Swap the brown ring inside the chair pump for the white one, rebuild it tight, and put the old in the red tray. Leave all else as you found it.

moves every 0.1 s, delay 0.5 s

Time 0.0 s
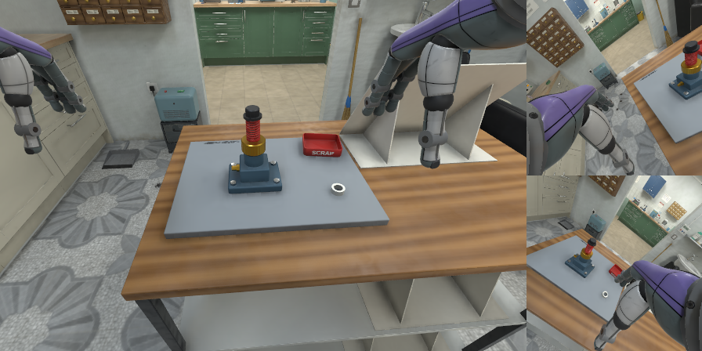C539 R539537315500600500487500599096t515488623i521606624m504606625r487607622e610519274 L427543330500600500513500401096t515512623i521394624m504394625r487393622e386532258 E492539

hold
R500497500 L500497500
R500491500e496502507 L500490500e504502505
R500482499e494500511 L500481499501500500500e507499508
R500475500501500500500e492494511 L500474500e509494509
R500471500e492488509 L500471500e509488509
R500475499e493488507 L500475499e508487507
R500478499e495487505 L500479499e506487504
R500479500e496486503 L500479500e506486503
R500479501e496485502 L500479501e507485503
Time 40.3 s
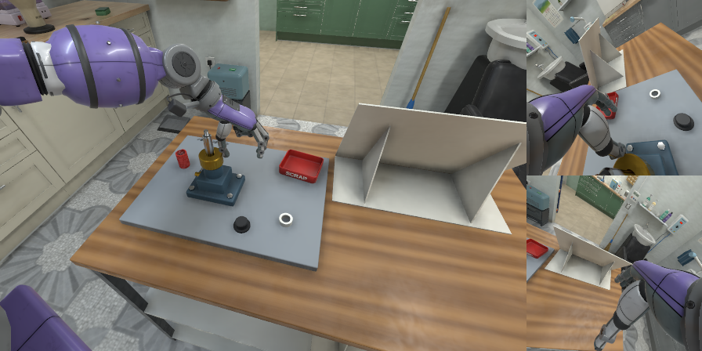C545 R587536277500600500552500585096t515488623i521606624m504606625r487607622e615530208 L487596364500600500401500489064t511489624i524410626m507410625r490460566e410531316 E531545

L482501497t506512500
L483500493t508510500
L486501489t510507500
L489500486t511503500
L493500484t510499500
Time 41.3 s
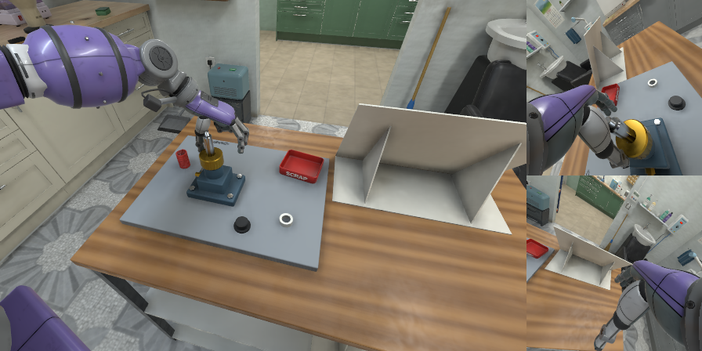C545 R587536277500600500552500585096t515488623i521606624m504606625r487607622e615530208 L475596367500600500401500490080t512504624i524410626m507410625r490460566e406532312 E531545

L515499493t498490501
L517499496t496489501
L518499500t494489500
L518500504t492490500
L516500508t490493500
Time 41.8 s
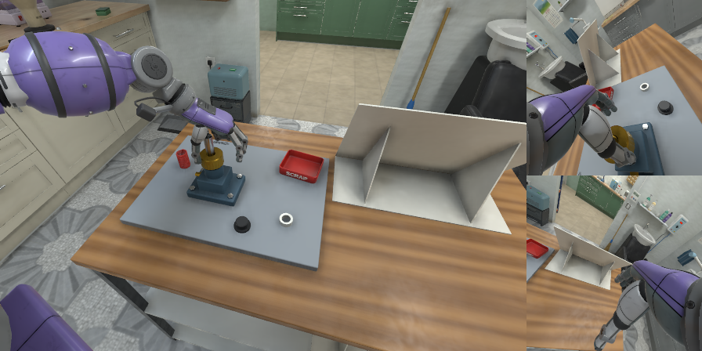C545 R587536277500600500552500585096t515488623i521606624m504606625r487607622e615530208 L475596360500600500401500490079t521504624i524410626m507410625r490460566e402533308 E531545

L512500512t489496500
L509500514t489499500e512495510
L505500515t490502500
L501499515t493505500
L497499515t496507500
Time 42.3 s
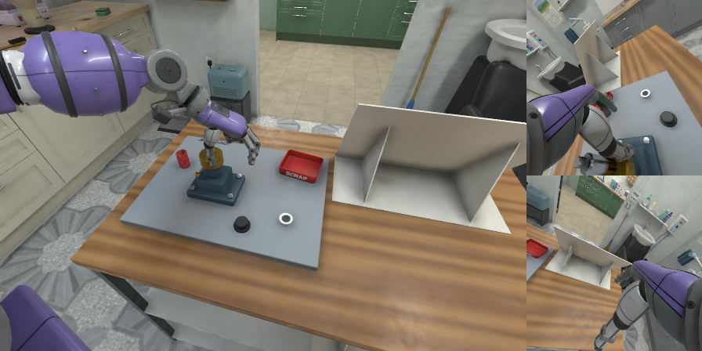C545 R587536277500600500552500585096t515488623i521606624m504606625r487607622e615530208 L483596358500600499401500489069t523494624i524410626m507410625r490460566e405533311 E531545

L493500513t499507499
L490501511t500508499
L487501509t501509499
L484501505t502510500
L483501501t504510500
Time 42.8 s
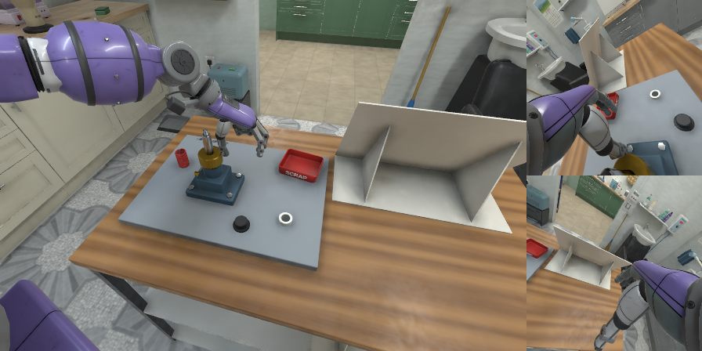C545 R587535276500600500552500585096t515488623i521606624m504606625r487607622e615529208 L487594364500600500401500489065t511490625i524410626m507410625r490460566e410530315 E531545

L483501497t506510500
L484500493t508508499
L486500489t510506500
L488500487t511503500
L484500484t511499501
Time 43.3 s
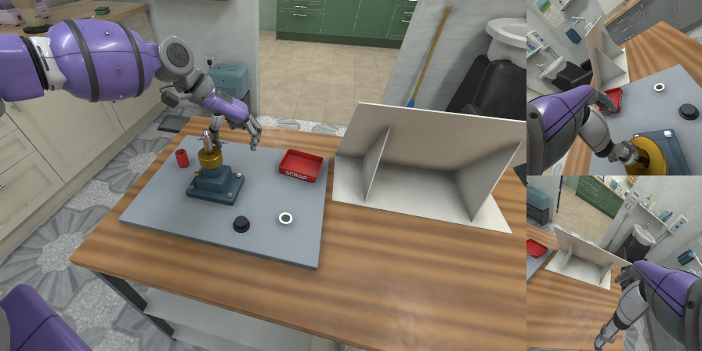C545 R587535276500600500552500585096t515488623i521606624m504606625r487607622e615529208 L482594369500600500401500490068t509493624i524410626m507410625r490460566e411531316 E531545

L481501483t508496501
L486500488t503495501
Lt497495500
Lt495496500
hold
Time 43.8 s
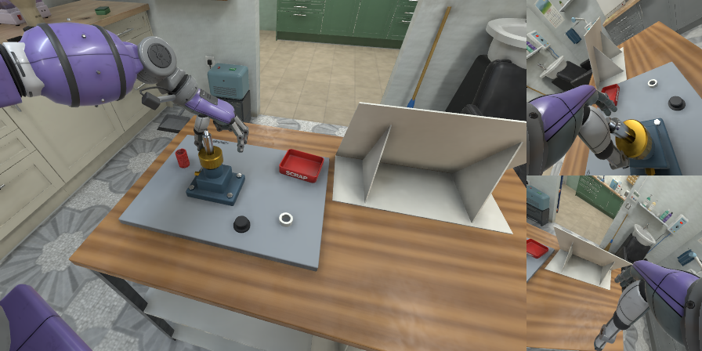C545 R587535276500600500552500585096t515488623i521606624m504606625r487607622e615529208 L475594367500600500401500490079t513504623i524410626m507410625r490460566e405532311 E531545

L501500500
L509500501
L517500500
L518500494
L514500487
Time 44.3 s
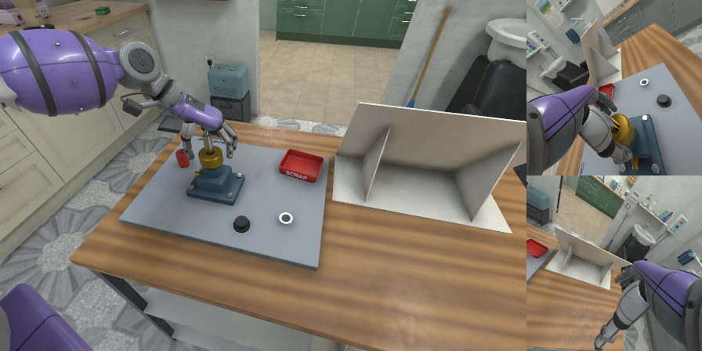C545 R587535276500600500552500585096t515488623i521606624m504606625r487607622e615529208 L469595362500600500401500489073t517498624i524410626m507410625r490460566e400533306 E531545

L516499486t502492501e500496500
L520499490t501489501
L523500497t498487501
L523501503t495486501
L520500511t492487501
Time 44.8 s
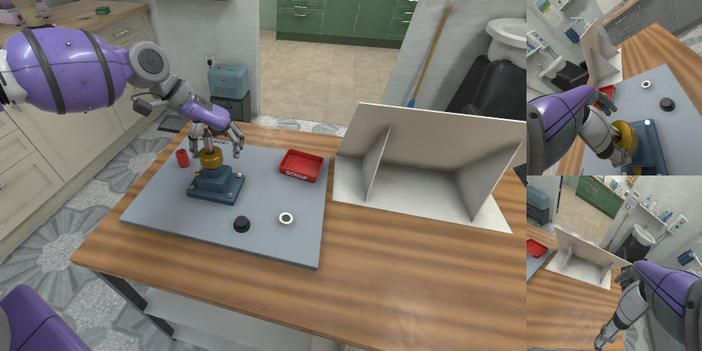C545 R587535276500600500552500585096t515488623i521606624m504606625r487607622e615529208 L474595362499600500401499489079t514504624i524410626m507410625r490460566e402533308 E531545

L515500516t490491500
L508501519t489495499
L502501520t491500499
L495500519t497505500
L489500516t500507500
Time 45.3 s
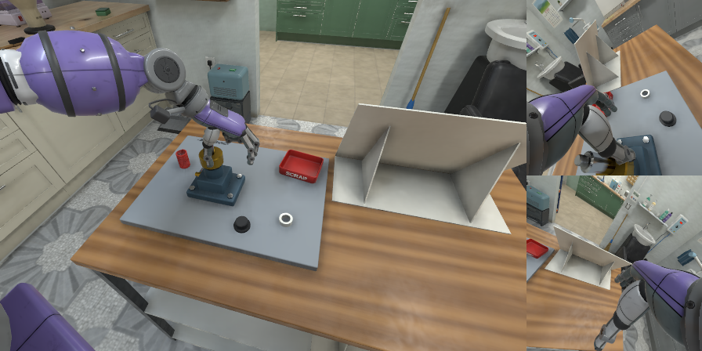C545 R587536277500600500552500585096t515488623i521606624m504606625r487607622e615530208 L483595358500600499401499489073t522498624i524410626m507410625r490460566e404532311 E531545

L484500511t503507500
L480500506t503509500
L478501498t504511500
L478501492t506513500
L482501485t509512500
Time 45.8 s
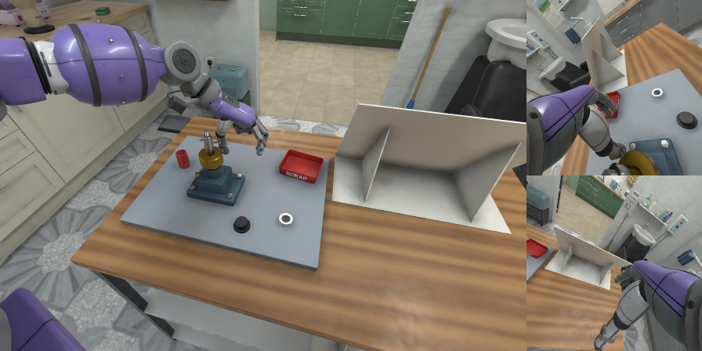C545 R587536277500600500552500585096t515488623i521606624m504606625r487607622e615530208 L486595366500600500401500489064t511489624i524410626m507410625r490460566e411532316 E531545

L488500480t512508500
L496500478t513502500
L504500479t511497500
L511500481t508495501
L517500485t504493501
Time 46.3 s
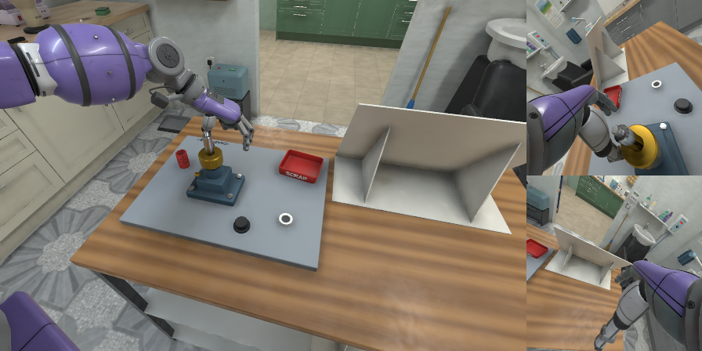C545 R587536277500600500552500585096t515488623i521606624m504606625r487607622e615530208 L477595369500600500401500490070t507495624i524410626m507410625r490460566e408533313 E531545

L520500492t500492501e504494505
L521500498t497490501e510494509
L521499505t496490501
L519500511t494490501
L514500516t492493500
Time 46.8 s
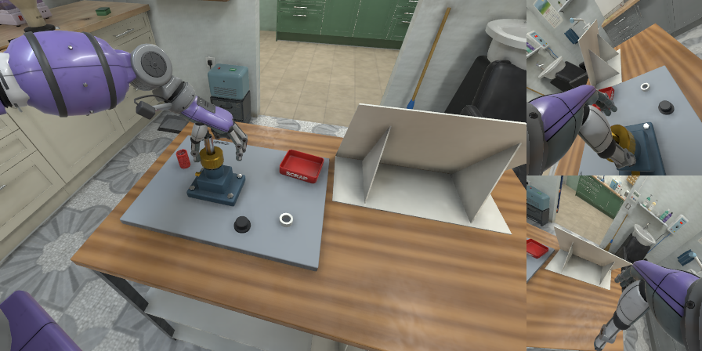C545 R587536277500600500552500585096t515488623i521606624m504606625r487607622e615530208 L476595360500600500401500490080t521505623i524410626m507410625r490460566e402534308 E531545

L507500519t490495500
L499500520t488499500
L492500518t490502500
L486501515t491505499
L482501511t494508499
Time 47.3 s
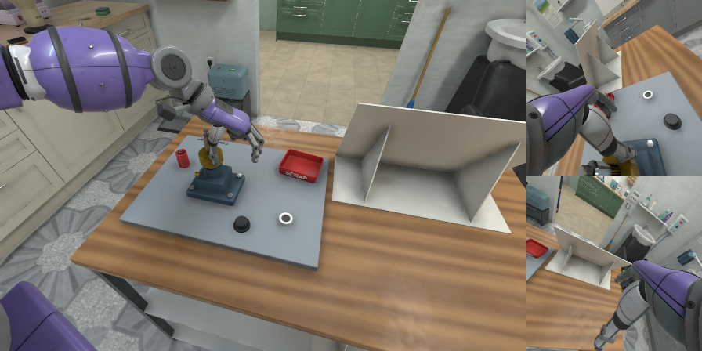C545 R587536277500600500552500585096t515488623i521606624m504606625r487607622e615529209 L485595359500600499401500489071t526496624i524410626m507410625r490460566e406531313 E531545

L478501504t497510499
L478501497t501511500
L480501490t504511500
L484500485t507509500
L491500480t510506500
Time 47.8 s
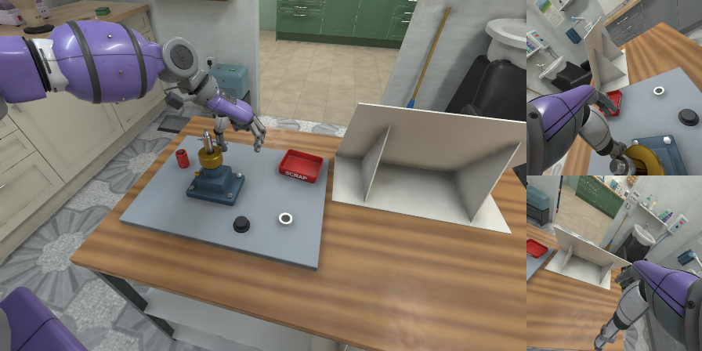C545 R587536277500600500552500585096t515488623i521606624m504606625r487607622e615529208 L485594368500600500401500489063t512488624i524410626m507410625r490460566e411532316 E531545

L498500478t511501501
L506501479t512498501
L512500482t511494501
L518500487t507491501
L521501493t502490501
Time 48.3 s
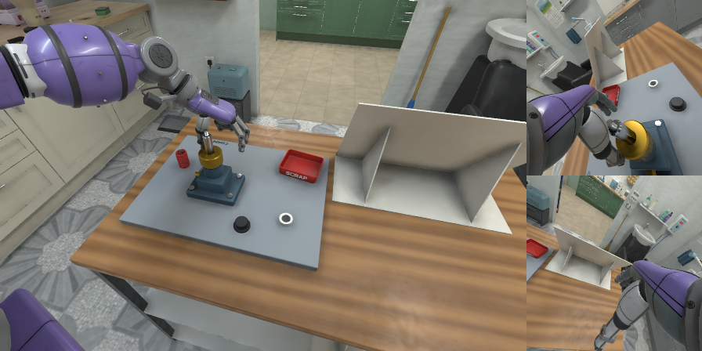C545 R587536277500600500552500585096t515488623i521606624m504606625r487607622e615529208 L475594367500600500401500490076t506501623i524410626m507410625r490460566e405533311 E531545

L523501500t497490501e512495511
L521500507t495491501e515494513
L517499514t493492500e516495513
L511501518t492495500
L504501519t490499500
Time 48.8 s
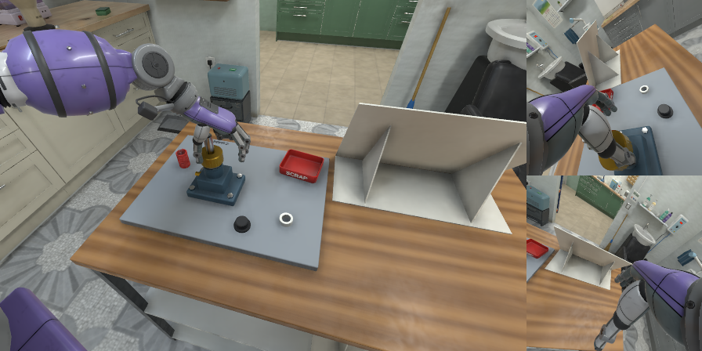C545 R587536277500600500552500585096t515488623i521606624m504606625r487607622e615529208 L478594358499600500401499489079t522504624i524410626m507410625r490460566e402533308 E531545

L497501519t491503500
L490500517t492505500
L485500514t495507499
L481500507t498509499
L478500501t502510499
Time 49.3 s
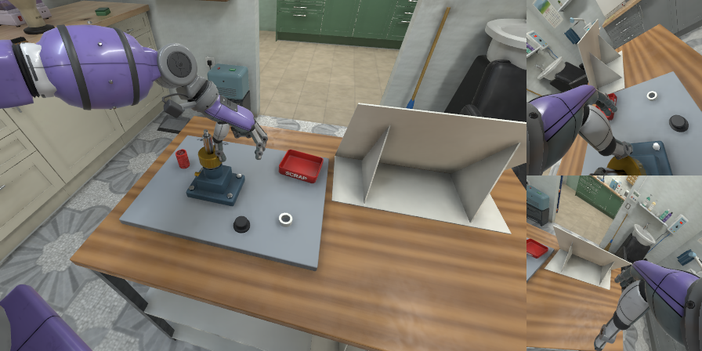C545 R587536277500600500552500585096t515488623i521606624m504606625r487607622e615530208 L487595362500600500401500489066t521490624i524410626m507410625r490460566e408532314 E531545

L479501494t505509500
L481500488t507507500
L479500482t509503501
L477500480t510500501
L483500486t507498501
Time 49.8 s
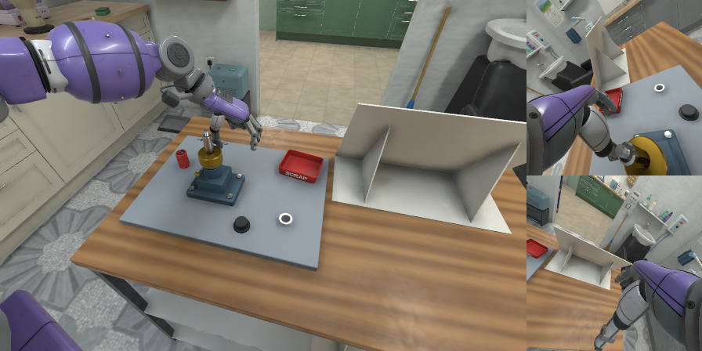C545 R587536277500600500552500585096t515488623i521606624m504606625r487607622e615529208 L482594369500600500401500490067t508492624i524410626m507410625r490460566e410532315 E531545

Lt501496501
Lt498496500
L501500500
Li500502500m500503500
L500502500t499495500i500504500m500505500
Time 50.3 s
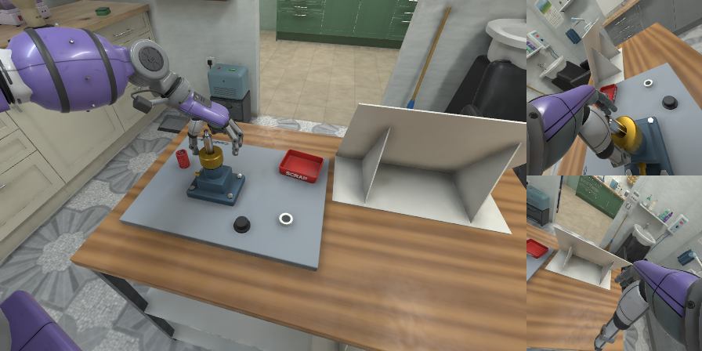C545 R587536277500600500552500585096t515488623i521606624m504606625r487607622e615530208 L471595364500600500401500490077t515501624i524410626m507410625r490460566e401534308 E531545

L500505500t500494500i500504500m500505500
L500504500500499500500t500494500i500504500m500505500
Lt500495500i500505500m500505500
Lt500495500i500505500m500505500
L500500500500499500500t500495500i500505500m500505500
